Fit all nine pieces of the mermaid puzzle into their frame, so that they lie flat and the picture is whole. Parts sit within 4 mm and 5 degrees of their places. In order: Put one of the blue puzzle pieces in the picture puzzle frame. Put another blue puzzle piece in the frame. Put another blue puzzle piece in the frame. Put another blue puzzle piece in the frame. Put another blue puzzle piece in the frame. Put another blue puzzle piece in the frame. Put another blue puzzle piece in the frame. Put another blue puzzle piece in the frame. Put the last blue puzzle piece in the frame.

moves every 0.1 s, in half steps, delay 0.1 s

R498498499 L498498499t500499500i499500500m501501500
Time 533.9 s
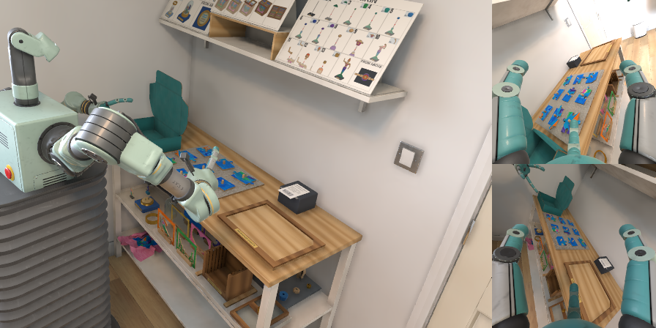C527 R485642511491519598600498509142t500418647i571541647m429541647e443584429 L393661645596509473472503404142t500582647i571459647m429459647e292696624

L497500501t500491500i492505500m508505500
L495504504502498504500t500488500i490506500m510506500
L485506519506492513500t500489500i490506500m510506500
L468506539511486525500t500492500i491505500m509505500
R496496500 L450502563518476540500t500494500i490506500m510505500
L434496582525466556500t500495500i490506500m510505500
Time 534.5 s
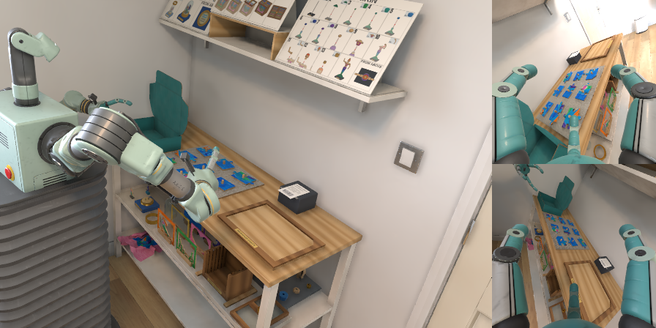C527 R485642511491519598600498509142t500418647i571541647m429541647e443584429 L392663647596514476475504403120t500568647i559466647m441466647e290694626

L425492591531458571500t500495500i490505500m510505500e421358570
L419488592536454578500t500493500i490505500m510506500e431338571
L420488588537452584500t500492500i490506500m510506500e451330569
L419490585538450586500t500492500i490506500m510506500e481336565
L414490585537450588500t500492500i490506500m510506500e507356560
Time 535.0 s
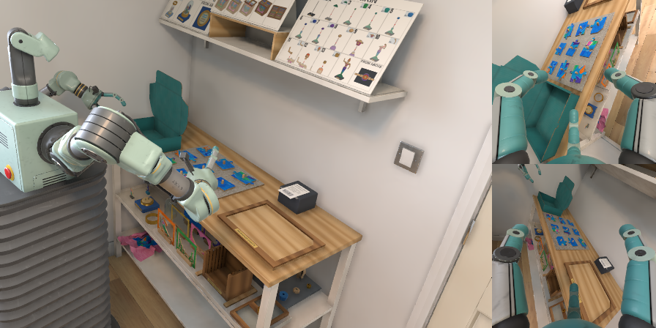C527 R485642511491519598600498509142t500418647i571541647m429541647e443584429 L379663664583556505494517402090t500558647i544474647m456474647e276668638

L409492586537450588500t500491500i490506500m510506500
L406490582533454583500t500491500i489506500m511506500
L407492578529460574500t500489500i491505500m509506500
L416492562522468559500t500488500i495503500m505503500e514422520
L431494543516478541500t500488500i497502500m503502500e504440509
